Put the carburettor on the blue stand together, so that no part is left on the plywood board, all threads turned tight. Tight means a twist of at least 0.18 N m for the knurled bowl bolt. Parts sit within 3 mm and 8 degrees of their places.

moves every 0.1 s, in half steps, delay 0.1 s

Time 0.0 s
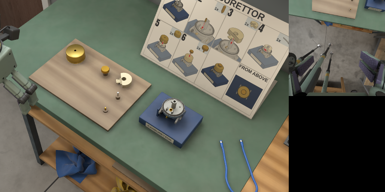C553 R437679383504600501589497455120e409659459

hold
R507500503
R516500507503500497500
R531500514508498497500
R544502520511498496500
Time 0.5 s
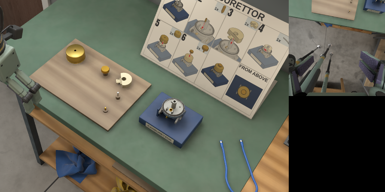C553 R439679384506600503589497455120e409659458

R558504526513498495500e500488491
R570508534517498492500e497484488
R585512541519498491500e503486484
R595516543520498489500
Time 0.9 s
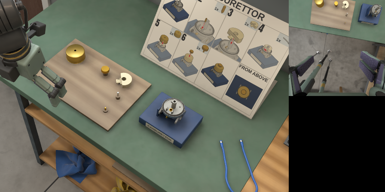C553 R453680391509599514590498456120e409657456

R604524547523496488500
R610532552525496487500
R613536551525496487500
R611542550525496487500
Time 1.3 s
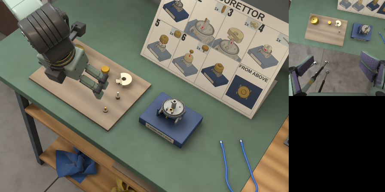C553 R476686402515594532591500459120e414656451

R604546547525498487500e537518477
R598548546523498488500e539524478
R593550542523498488500e537526477
R580548536520498489500
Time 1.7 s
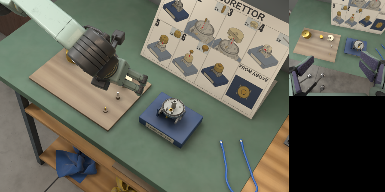C553 R499696412519586548592501462120e422659445

R568542529515500491500
R554534522512500492500
R538526517509500495500
R529520513506500496500
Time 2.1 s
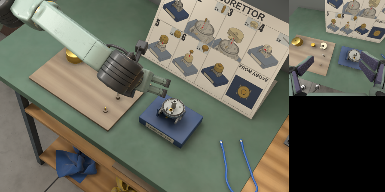C553 R512705418522579558593501463120e429664441

R518514508506500496500
R508506501
hold
hold
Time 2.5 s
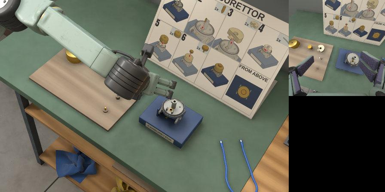C553 R516707420523576560593500463120e431666439

hold
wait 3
B498496500
B494490500
B490484500
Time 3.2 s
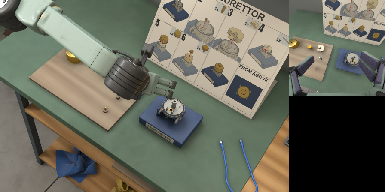C553 R516707420524576560593500463120e431666439

B487478500
B484472500
B482468500
B480465500
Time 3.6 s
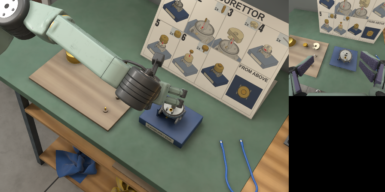C553 R523707412524576560593500463120e438666431

B477462500
B476460500
B476459500
B477460500
